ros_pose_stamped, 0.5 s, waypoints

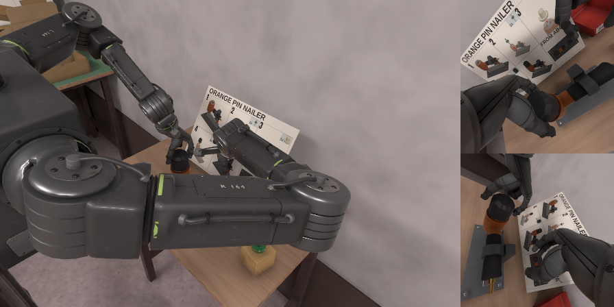R 482 -28 217, 0 0 -100, 64 77 0, 31, tips 13 18 104, 20 62 106, 5 61 105, -8 34 56, -18 33 50. L 433 121 192, -27 -1 -96, -96 -7 27, 70, tips 13 2 105, 20 -80 105, 5 -80 105, -8 -34 55, -18 -33 50. Base. Camera 32 -501 795, 55 55 -63, 71 -70 1
right_pose: {position: {x: 0.4817, y: -0.0277, z: 0.2168}, orientation: {x: 0.338, y: 0.941, z: 0.002, w: 0.001}}
right_gripper: {position: 0.0315}
right_thumb: {thumb_x: 0.0129, thumb_y: 0.0175, thumb_z: 0.1045}
right_index: {index_x: 0.0203, index_y: 0.0618, index_z: 0.1056}
right_middle: {middle_x: 0.0052, middle_y: 0.0614, middle_z: 0.1050}
right_ring: {ring_x: -0.0083, ring_y: 0.0338, ring_z: 0.0556}
right_little: {little_x: -0.0182, little_y: 0.0328, little_z: 0.0502}
left_pose: {position: {x: 0.4327, y: 0.1207, z: 0.1919}, orientation: {x: 0.726, y: -0.674, z: -0.096, w: 0.098}}
left_gripper: {position: 0.0701}
left_thumb: {thumb_x: 0.0129, thumb_y: 0.0025, thumb_z: 0.1045}
left_index: {index_x: 0.0200, index_y: -0.0802, index_z: 0.1054}
left_middle: {middle_x: 0.0050, middle_y: -0.0803, middle_z: 0.1050}
left_ring: {ring_x: -0.0079, ring_y: -0.0335, ring_z: 0.0553}
left_little: {little_x: -0.0181, little_y: -0.0328, little_z: 0.0500}
base: {forward: 0.0000, left: 0.0000, turn_left: 0.000}

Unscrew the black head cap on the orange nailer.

right_pose: {position: {x: 0.4817, y: -0.0285, z: 0.2166}, orientation: {x: 0.342, y: 0.940, z: -0.004, w: -0.001}}
right_gripper: {position: 0.0318}
right_thumb: {thumb_x: 0.0130, thumb_y: 0.0173, thumb_z: 0.1045}
right_index: {index_x: 0.0196, index_y: 0.0620, index_z: 0.1056}
right_middle: {middle_x: 0.0052, middle_y: 0.0626, middle_z: 0.1054}
right_ring: {ring_x: -0.0081, ring_y: 0.0338, ring_z: 0.0553}
right_little: {little_x: -0.0178, little_y: 0.0325, little_z: 0.0499}
left_pose: {position: {x: 0.4332, y: 0.1222, z: 0.1919}, orientation: {x: 0.159, y: -0.978, z: -0.131, w: 0.022}}
left_gripper: {position: 0.0706}
left_thumb: {thumb_x: 0.0130, thumb_y: 0.0030, thumb_z: 0.1045}
left_index: {index_x: 0.0200, index_y: -0.0795, index_z: 0.1054}
left_middle: {middle_x: 0.0050, middle_y: -0.0797, middle_z: 0.1050}
left_ring: {ring_x: -0.0080, ring_y: -0.0340, ring_z: 0.0552}
left_little: {little_x: -0.0178, little_y: -0.0334, little_z: 0.0490}
base: {forward: 0.0004, left: -0.0003, turn_left: 0.000}
